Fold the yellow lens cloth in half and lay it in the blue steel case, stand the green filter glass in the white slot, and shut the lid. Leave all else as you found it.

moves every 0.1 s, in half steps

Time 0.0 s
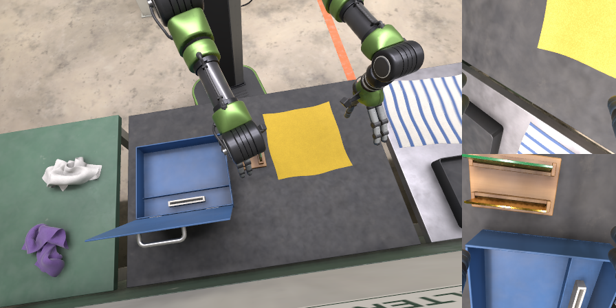C569 R492674318500600500534500406126t500425646i512574647m488574647e464588376 L588673336516588455470548583126t500575645i512426647m488426647e555611429

R496496506 L499498503
B501503498
B505512493
B511525487
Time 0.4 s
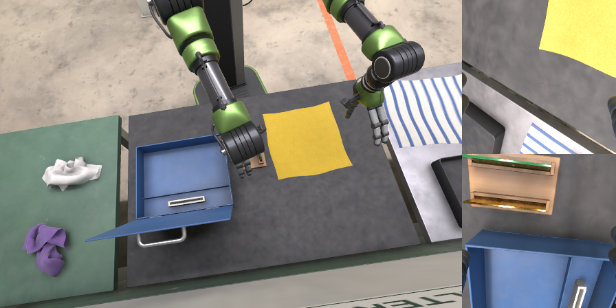C569 R492674318500600500533500406126t500425646i512574647m488574647e465586375 L589673335516588455471548583126t500575645i512426647m488426647e556611428

B516537480
B520547475
B523554471
B525558469
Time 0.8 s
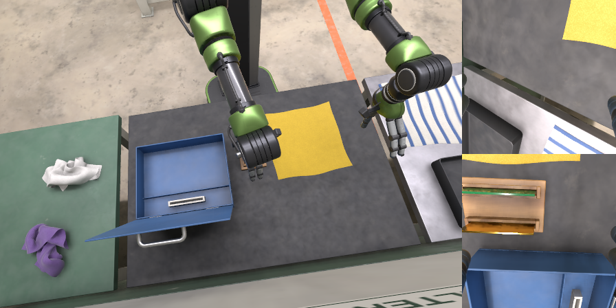C569 R503674316500600500526500403126t500425646i512574647m488574647e478586375 L600673325512588454477548585126t500575645i512426647m488426647e572610421

B526559468
B525557469
B523552471
B520545475
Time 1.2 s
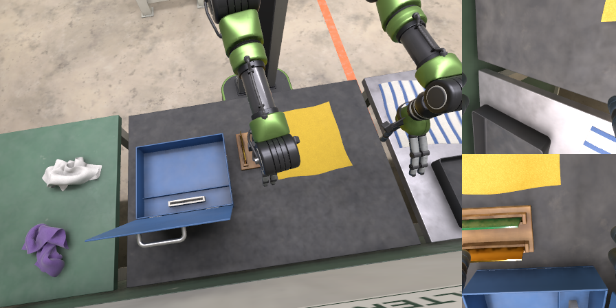C569 R513674312500600500517500401126t500425646i512574647m488574647e493586373 L611674312508588453485548587126t500575645i512426647m488426647e591611410

B516536480
B510525486
B505513493
hold
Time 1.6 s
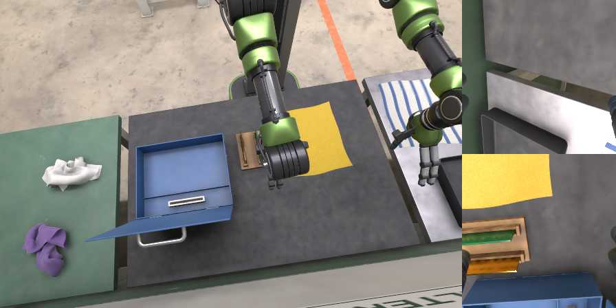C569 R517674309500600500514501401126t500425646i512574647m488574647e500587372 L615674307506588453488548587126t500575645i512426647m488426647e600611405

hold
hold
hold
hold
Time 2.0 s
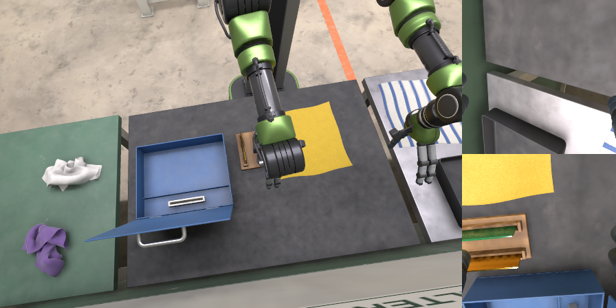C569 R515674310500600500514500401126t500425646i512574647m488574647e500586372 L613673307507588453488548587126t500575645i512426647m488426647e600611405

hold
R502496508
hold
hold
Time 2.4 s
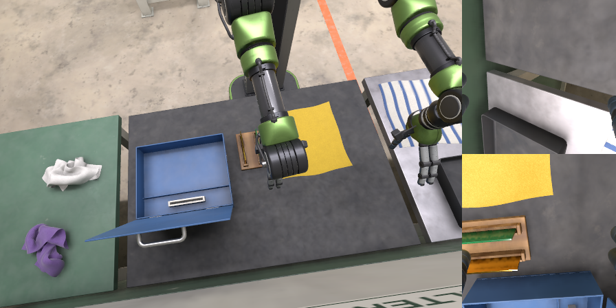C569 R516674310500600500514500401126t500425646i512574647m488574647e501586372 L614673307506588453488548587126t500575645i512426647m488426647e600611405

hold
hold
hold
R501498506499498498500t500501500i500499500m500499500 L498498501500502500500t500498500i500502500m500502500
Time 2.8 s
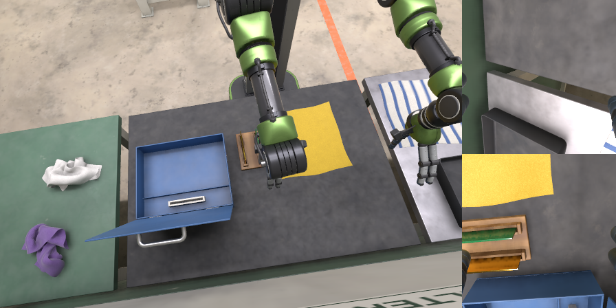C569 R516674310500600500514500401126t500425646i512574647m488574647e501586372 L614673307507588453488548587126t500575645i512426647m488426647e600611404

R504498505496494497500t500510500i500490500m500490500 L496498500498506501500t500490500i500510500m500510500
R509502500493486490500t500512500i500488500m500488500 L488498497496516500500t500488500i500512500m500512500
R517508494488478484500t500511499i500489499m500489499 L479498492491528500500t500489500i500511500m500511500
R528512484482464475500t500510499i500490499m500490499 L468498489488542499500t500489500i500511500m500511500
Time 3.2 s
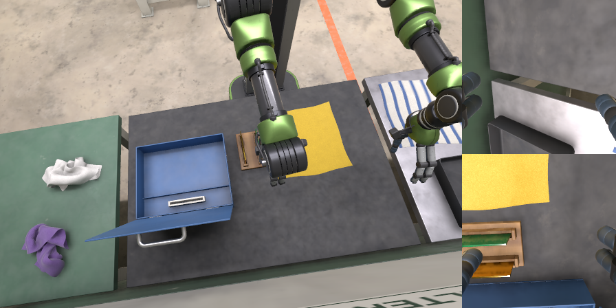C569 R518675309506600497522495402105t500438646i512560647m488560647e500589373 L612673306502587450496550586105t500562646i512439647m488439647e600611405

R536516478477452471500t500511500i500489500m500489500 L458498487486556498500t500489500i500511500m500511500
R544516477473440466500t500512500i500488500m500488500 L452500487482568495500t500489500i500511500m500511500
R547516478470432465500t500512500i500488500m500488500 L447500490481574493500t500489500i500511500m500511500
R547512482469426468500t500512500i500488500m500488500 L446500494480578492500t500489500i500511500m500511500
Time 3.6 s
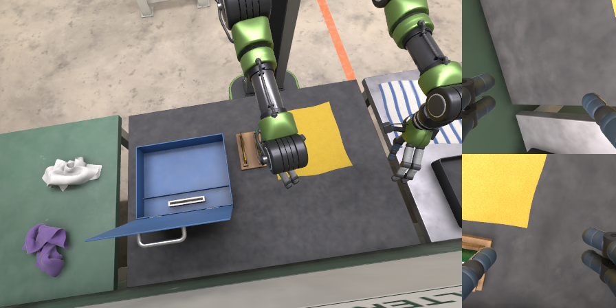C569 R526678304527596488549476416077t500452645i512546646m488546646e500594377 L604673303484582445528557577078t500548646i512453647m488453647e598613407

R545510487468422471500t500512500i500488500m500488500 L445500500484580490500t500489500i500511500m500511500
R539506495468420475500t500512500i500488500m500488500 L450502506485580487500t500489500i500512500m500512500
R533504500468420480500t500512500i500488500m500488500 L452502510487580486500t500489500i500512500m500512500
R528504507470418483500i500493500m500493500 L457506516488580484500t500488500i500512500m500512500
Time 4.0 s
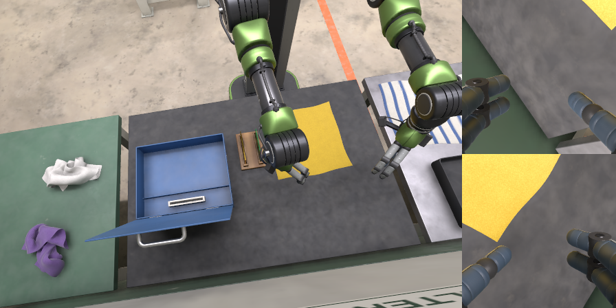C569 R533679302545588488575456450048t500467646i512532647m488532647e500601382 L595674304466579450561560552051t500535646i512467647m488467647e597615409

R524504509470418488500t500509498i500493499m500493499 L458506520489580481500t500495499i500503499m500503499
R518504514472416491500t500503500i500497500m500497500 L465508523490580478500t500484496i500512497m500512497
R512504516471416496500t500507499i500494499m500494499 L470508525490580478500t500495499i500503499m500503499
R507504519471416500500t500518494i500485496m500485496 L474510528491578476500t500486496i500512498m500512498
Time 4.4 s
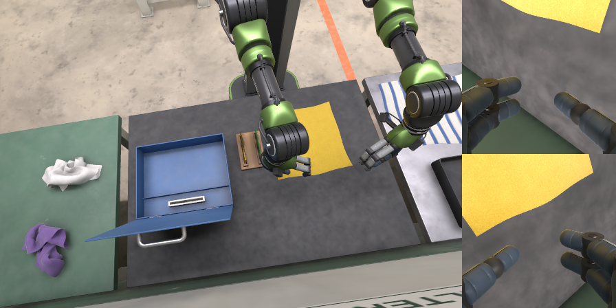C569 R536680304553585498585447496035t500475645i512526646m488526646e500606387 L589675307455581463583553516030t500523644i512475645m488475645e595617412

R504504522472416502500t500503500i500497500m500497500 L476512529492578473500t500504502i500499502m500499502
R500506524472418507500t500495502i500503501m500503501 L477512531493578470500i500498501m500498501
R500506524472418511500 L479512530494576469500
R498506523472418516500 L479512530496576469500
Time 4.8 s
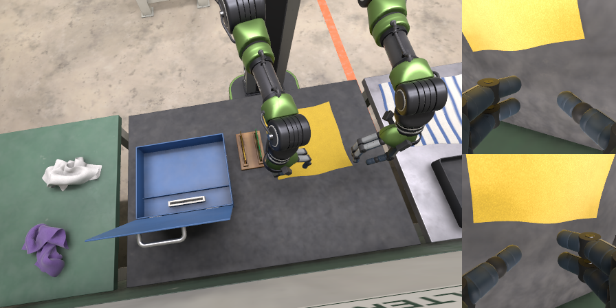C569 R536681308548587509578453542034t500474645i512525646m488525646e499612392 L586678312456588480589539476034t500526646i512475646m488475646e593619414

R497504521474418519500 L481514529495574467500
R496502520473418522500t500499500 L482512526496574464500
R495502518474420524500 L484510523496574464500
R494500516473420526500 L485508520495574462500
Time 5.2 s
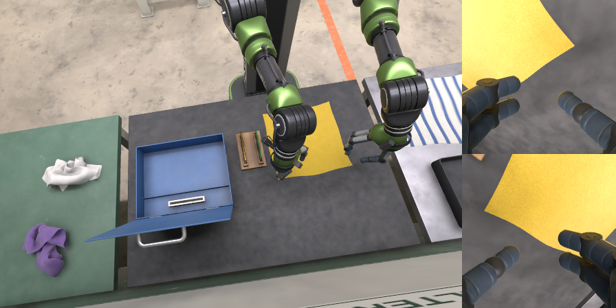C569 R535682311532594514554470579036t500473645i512526646m488526646e500616398 L583680316469595494577522440035t500527646i512474646m488474646e590620417

R494496512472422529500 L487506519497572461500
R495494509473426531500 L489502514497568461500
R493490503473434533500 L490500511495564462500
R494488501476444529500 L493500508496554469500
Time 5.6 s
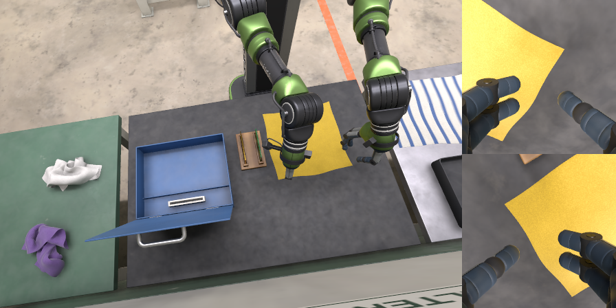C569 R534682311510599508521490597036t500473645i512526646m488526646e500620405 L582681318489599501552507415035t500527646i512474646m488474646e587622419

R496488500480456523500 L494498505496542473500
R496490500487470515500 L496496502498528481500
R498494501492482511500 L496496502498518487500
hold
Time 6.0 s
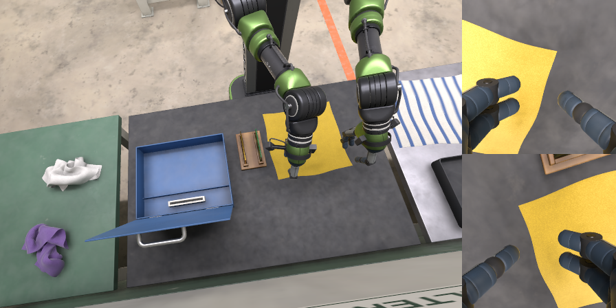C569 R533680311500600501505499600036t500473645i512526646m488526646e500622408 L581681319500600501538501408035t500527646i512474646m488474646e586623421

hold
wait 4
R500496504 L500496504
hold
hold
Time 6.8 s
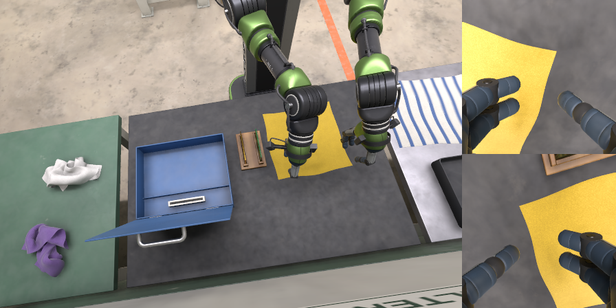C569 R533680311500600501504499600036t500473645i512526646m488526646e501623409 L581681319500600501537501407035t500527646i512474646m488474646e586623421

R499498503
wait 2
R499502503 L499504503
R499510503 L499510503
R500526500 L501526502
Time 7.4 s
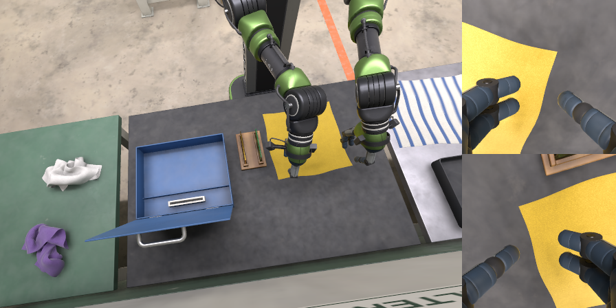C569 R533681311500600501504499600036t500473645i512526646m488526646e500623409 L581682319500600501537501407035t500527646i512474646m488474646e586623421

R500544500 L501544502
R499562498500498500500 L500562500
R499576498 L500576500
R501582497 L500580500
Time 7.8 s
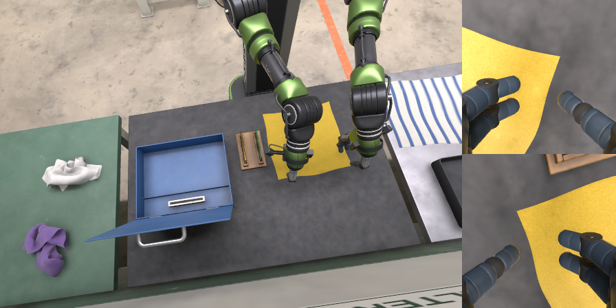C569 R533691311500600501503499600036t500473645i512526646m488526646e501622407 L581692319500600501537501407035t500527646i512474646m488474646e585622420

R501580497 L500578500
R502566499499500498500 L501566502499500503500
R500548500 L501548502
R499530503 L501532502
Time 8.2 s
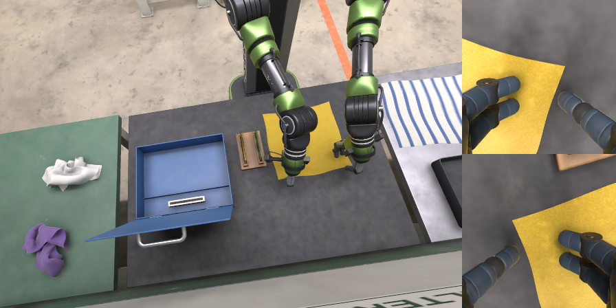C569 R533702310500600501503499600036t500473645i512526646m488526646e502619404 L582702318499600501537501407035t500527646i512474646m488474646e585620417

R499518503 L499520503
R499512503 L500514504
R499510503 L499510503
R499508503 L500510504t500501500
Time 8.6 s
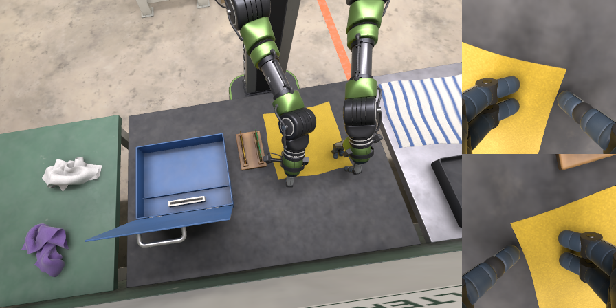C569 R533704310500600501503499600036t500473645i512526646m488526646e503618403 L582704318499600500537501407035t500526645i512474646m488474646e585620416

R499508503 Li500500501
Ri500500501
Rm500500501 Lt500501500m500499501
R499508503
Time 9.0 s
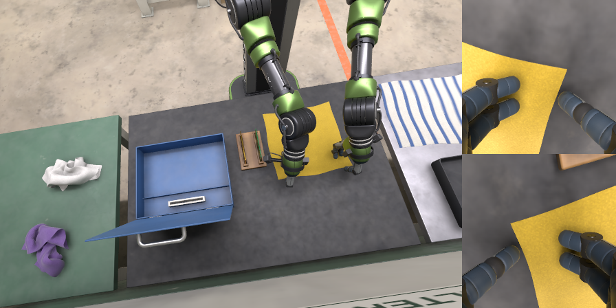C569 R533704310500600501503499600036t500473645i512526646m488526646e503618402 L582704318499600500537501407035t500527645i512474646m488475646e585619415

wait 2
Rt500504500i500495500m500495500 L499508503t500496500i500504500m500504500
R499508503
R499506503t500505500 L499506503t500496500m500505500
Rt500505500i500495500m500495500 Lt500495500i500504500m500505500
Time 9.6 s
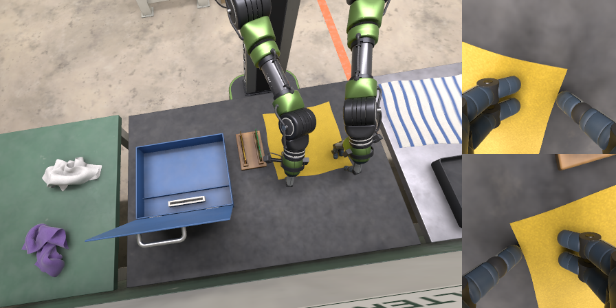C569 R533704310500600501503499600032t500476645i512525647m488525647e503618402 L581704318499600501537501407032t500525645i512475646m488476647e585619415

Rt500505500i500495500m500495500 L501506502t500495500i500504500m500505500
Rt500505500i500495500m500494500 Lt500495500i500499500m500501500
R500504500t500505500i500499500m500499500 Lt500495500i500499500
Rt500505500 Lt500495500
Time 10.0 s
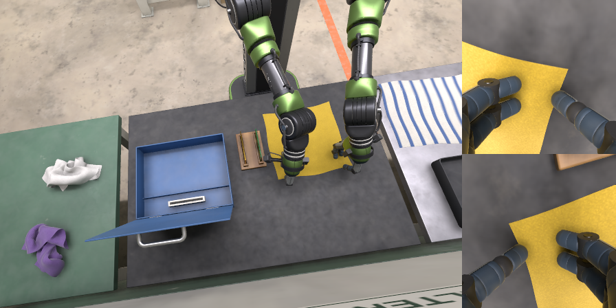C569 R533704310500600502503498600026t500482645i512524647m488524647e503618402 L581704318499600501537501407027t500520645i512475646m488476647e585619415

Rt500505500 Lt500495500
Rt500505500i500499500 Lt500495500m500501500
Rt500505500i500499500 Lt500494500
Rt500505500 Li500500501
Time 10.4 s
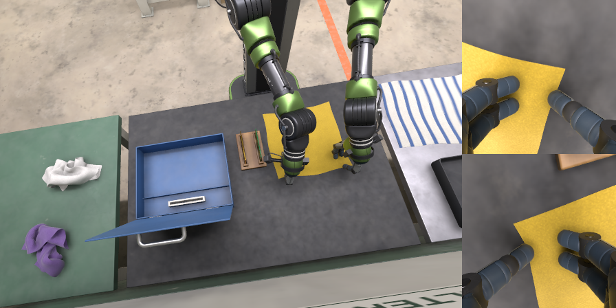C569 R533704310500600502503498600021t500487646i512525647m488525647e503618402 L582704318499600500537501407025t500517646i512474646m488474647e585619415

Rt500505500 Lt500493499
Rt500505500 Lt500493499
Rt500505500 Lt500493500
R499506503t500505500 Lt500495500i500499500
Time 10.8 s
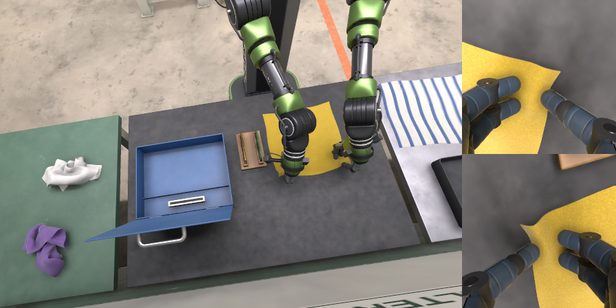C569 R533704310500600501503499600016t500493646i512526647m488526647e503618402 L582704318499600501537501407017t500510646i512475647m488476647e585619415

Rt500506500 Lt500495500
R499506503t500506497i500494498m500494498 Lt500494500
Rt500518489i500483495m500483495 Lt500494500
Rt500527481i500473491m500475491 Lt500493497i500505499m500505499
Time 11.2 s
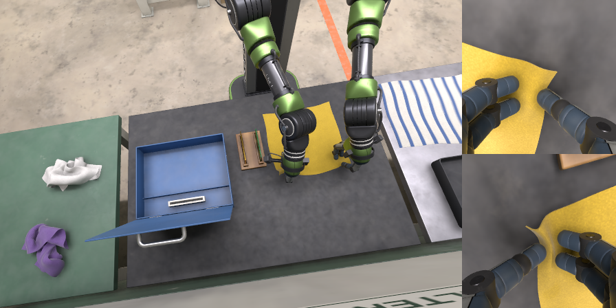C569 R533704310500600501503499600004t500501643i512524646m488520645e503618402 L582704317499600500537500407015t500506647i512473647m488475647e585619415

Rt500524482i500473490m500477490 Lt500481489i500516496m500516495
Rt500519486i500480492m500479492 Lt500471480i500524492m500524491
R498502501t500519486 L500506504t500475481i500525491m500524490
R498504501 Lt500480485
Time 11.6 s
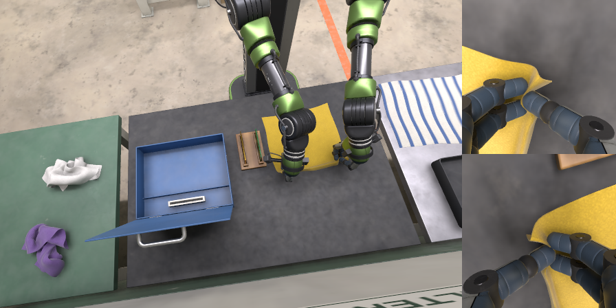C569 R533704310500600501503499600000t500506640i512516644m488516644e503618402 L581704319499600501537501407000t500494639i512482644m488483644e585619415

R498506501 L503504501
L503506501
hold
hold
hold
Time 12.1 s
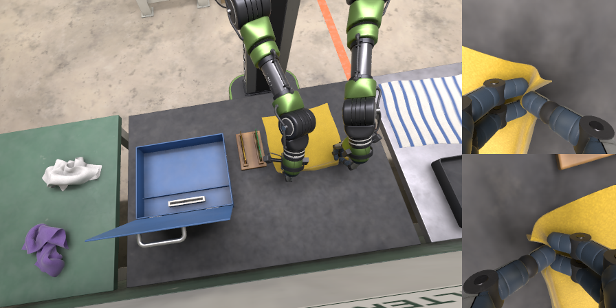C569 R533705310501600501503499600000t500506640i512516644m488516644e503618402 L581704319499600501537501407000t500494639i512482644m488483644e585619415

hold
L503508501
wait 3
R498504501 L503504501
R498498501 L503498501
R500482500 L503484501
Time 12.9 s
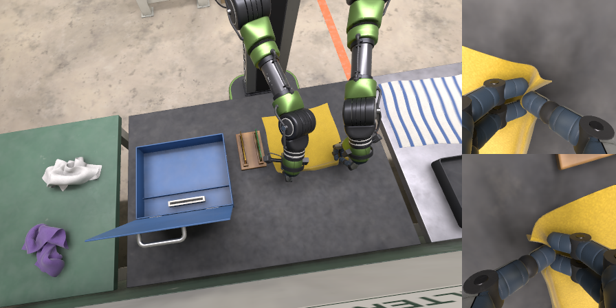C569 R533704310501600501503499600000t500506640i512516644m488516644e503618402 L581704318499600501537501407000t500494639i512482644m488483644e585619415

R502462499498500501500 L506462499497500499500
R508430498496500500500 L511432499495500498500
R514404502493500499500i500481492 L518404500492500497500
R522380500490502498500 L526382499490500498500
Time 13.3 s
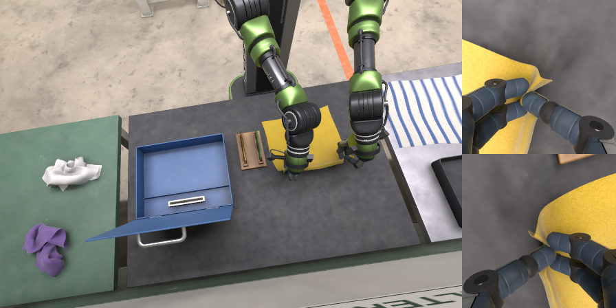C569 R535694309501600499503501600000t500506640i512515644m488516645e502621406 L583694317500600498537498407000t500494639i512483644m488483644e586622419

R529368500488502499500 L531366496488502497500
R533360495487502500500 L536358492488502497500
R537356494487502500500 L538356491488502497500
R537354494486502498500 L537354489488502497500
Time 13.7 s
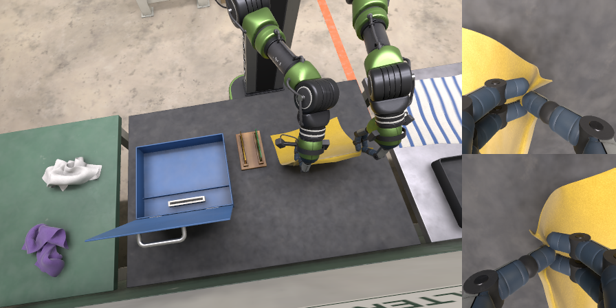C569 R541672308502600491504509600000t500506640i512515644m488516645e503622409 L588672316501600491536491407000t500494639i512483644m488483644e588624423

R537352494486502498500 L538354491485502496500
R535352494484502499500 L536354492485502496500
R535352494484504499500 L537354494485502496500
R535354494486504498500 L538356491486502498500
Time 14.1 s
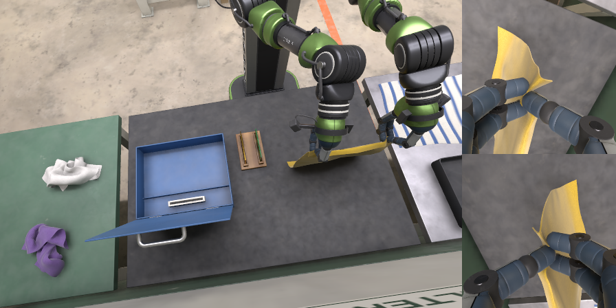C569 R547649307503598482506518598000t500506640i512515644m488516645e506621408 L594649314503598482535483408000t500494639i512483644m488483644e589624423

R535360494486502498500 L536360492486502498500
R531374496488502499500 L531374492488502497500
R527394496490502498500 L526392494490502498500
R519422498493502499500t500519486 L519422498492502497500
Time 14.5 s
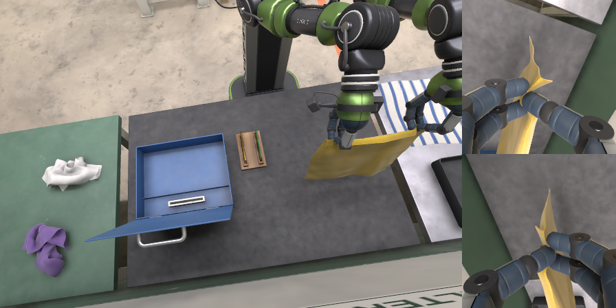C569 R552629305503597476508524597000t500506640i512515644m488516645e511617404 L599629312503597476534476409000t500494639i512483644m488484644e591621418

R511450499 L511450499
R505474502 L507474501
L503488501
hold
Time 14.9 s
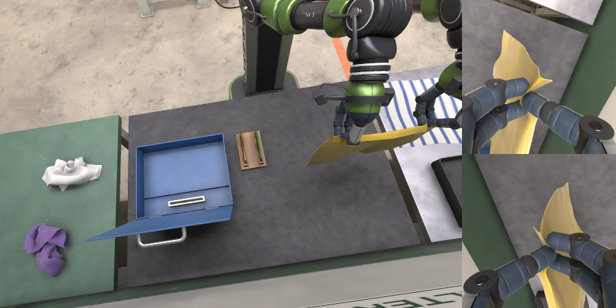C569 R553625305503597475508525597000t500506640i512515644m488516645e513615402 L601625312504596474533474409000t500494639i512483644m488484644e592620416

hold
L499498503
hold
B500499500
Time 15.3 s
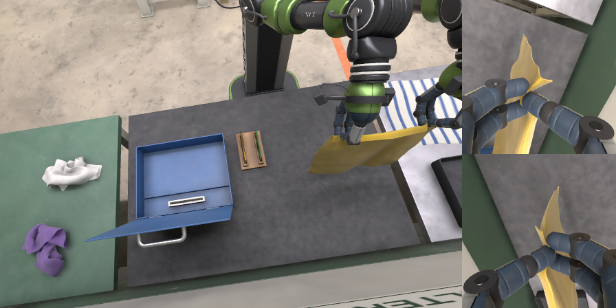C569 R553625305503597475508525597000t500506640i512515644m488516645e513615402 L601625312504597474533474409000t500494639i512483644m488484644e592620416

B500495500
B500488500
B500479500
B500471500
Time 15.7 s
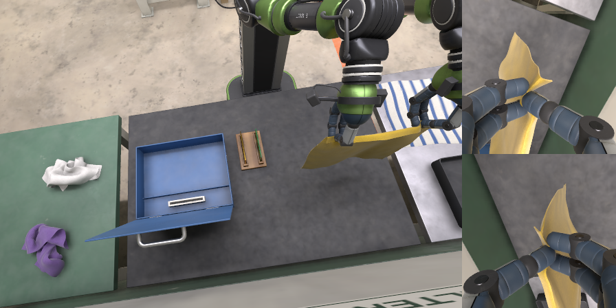C569 R548625304503597475508525597000t500506640i512515644m488516645e508615402 L596625311504597474534474409000t500494639i512483644m488484644e587620416

B500464500
B500457500
B500451500
B500446501
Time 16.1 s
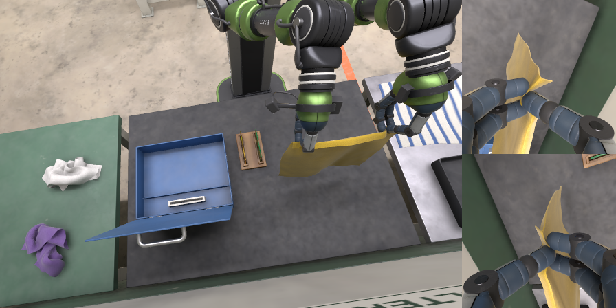C569 R528625302503597475508525597000t500506640i512515644m488516645e490615399 L576625308504597474533474409000t500494639i512483644m488484644e570620413

B500441501
B500436500
B500433500
B500431500
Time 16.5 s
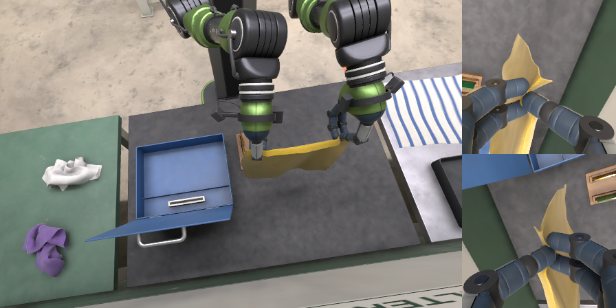C569 R502625298503597475507525597000t500506640i512515644m488516645e465615395 L549625305504597474534474409000t500494639i512483644m488484644e544620410

B500429500
B500428500
B500429501
B500431501
